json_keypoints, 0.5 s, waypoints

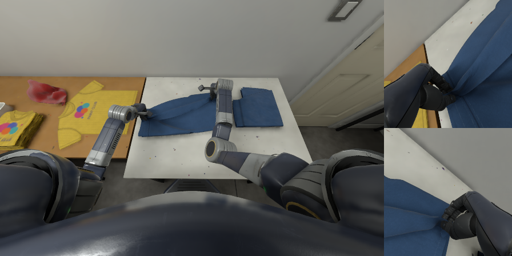R 643 -130 831, 0 0 -100, 100 0 0, 0, tips 18 41 123, 22 56 124, 6 51 126, -13 49 121, -28 50 109. L 494 274 831, 0 0 -100, -100 0 0, 2, tips 15 -37 125, 19 -54 126, 5 -53 126, -13 -48 122, -28 -50 110. Base. Head 0 63. Camera 97 1 1474, 45 0 -89, 0 -100 0
{"right": {"points": [643.3, -130.8, 951.3, 633.3, -130.5, 831.3, 653.3, -130.5, 831.3], "thumb": [17.9, 41.1, 123.5], "index": [21.8, 55.5, 124.3], "middle": [5.8, 51.2, 126.4], "ring": [-12.7, 48.7, 121.4], "little": [-28.2, 50.1, 109.5]}, "left": {"points": [494.2, 273.6, 951.1, 482.9, 273.9, 831.1, 504.5, 273.8, 831.0], "thumb": [15.2, -37.1, 125.3], "index": [18.7, -53.9, 126.5], "middle": [4.9, -53.5, 126.0], "ring": [-12.8, -48.2, 122.0], "little": [-28.3, -49.6, 109.8]}, "base": [0.0, 0.0, 0.000], "head": [0.000, 1.099]}

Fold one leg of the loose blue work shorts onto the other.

{"right": {"points": [643.4, -130.9, 951.2, 598.0, -130.6, 831.2, 688.6, -130.8, 831.2], "thumb": [15.4, 3.4, 124.8], "index": [21.2, 89.7, 125.7], "middle": [4.0, 90.0, 124.9], "ring": [-12.5, 88.2, 121.8], "little": [-28.3, 90.0, 108.8]}, "left": {"points": [494.2, 273.7, 950.9, 447.9, 274.3, 831.1, 539.4, 273.8, 830.7], "thumb": [15.3, -3.0, 123.4], "index": [20.8, -89.4, 125.1], "middle": [3.7, -90.0, 124.9], "ring": [-13.0, -88.8, 122.1], "little": [-28.1, -91.3, 109.0]}, "base": [-0.1, -0.2, 0.000]}
